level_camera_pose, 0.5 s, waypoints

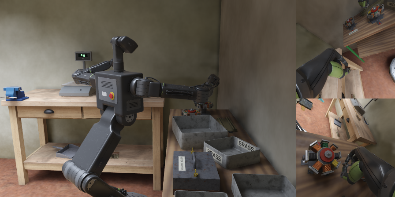R 350 441 1787, 5 99 9, -71 -3 70, 6, tips 18 32 106, 18 61 108, 6 45 62, -10 43 56, -22 42 51. L -157 341 2031, 1 100 0, -98 1 -21, 0, tips 15 -36 124, 16 -58 125, 6 -43 75, -10 -40 66, -21 -39 59. Base. Camera 562, 0 21 98, 100 2 0
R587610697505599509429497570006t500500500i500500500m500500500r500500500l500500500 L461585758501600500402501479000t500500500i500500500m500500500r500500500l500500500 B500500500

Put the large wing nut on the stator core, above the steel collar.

R581608692501600510408497539000t500504498i501494497r500499500 L461585758501600500402501479001i500499501r500501500 B500500501
